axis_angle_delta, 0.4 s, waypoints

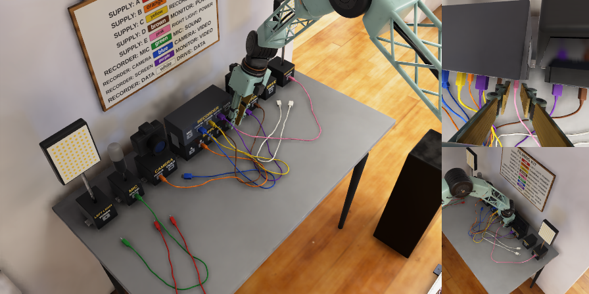R 1001 -99 67, 17 24 -96, -1 -97 -24, 28. Base. Camera 211 726 1168, 49 -46 -74, -72 -69 -4

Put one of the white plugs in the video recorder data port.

position: -1.4 -5.6 1.9; rotation: -0.26 0.10 -0.96 11.1; gripper: 3.3
base: 0.0 0.0 0.0
